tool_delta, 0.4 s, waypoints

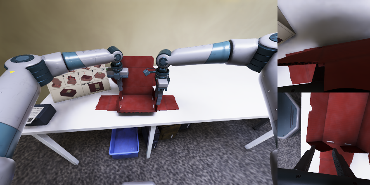R 117 443 453, -1 100 -1, -1 0 100, 56. L -130 455 570, 0 99 10, 100 0 -2, 0. Base. Head -1 41. Camera 545, 0 65 76, 100 0 0

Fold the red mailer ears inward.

R500553513499500500499 L502498516500500500500 B500500500
